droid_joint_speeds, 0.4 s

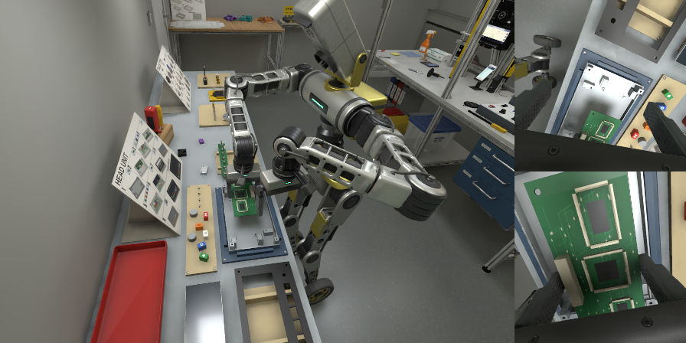R joints 89 0 -104 82 -88 76 2, 408 69 942, -1 0 -100, 98 -19 -1, 87. L joints 104 68 -91 116 99 -98 -41, 380 290 1093, 0 0 -100, 100 0 0, 110. Torso joints 474. Base. Camera 653 736 1645, -31 -70 -64, -93 37 5

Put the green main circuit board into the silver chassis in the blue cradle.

[-0.23, -0.39, -0.07, -0.65, -0.04, -0.08, -0.23, 0.30, 0.00, 0.00, 0.00, 0.00, 0.00, 0.00, 0.00, 0.00, 0.000, 0.000, 0.000, 0.000]
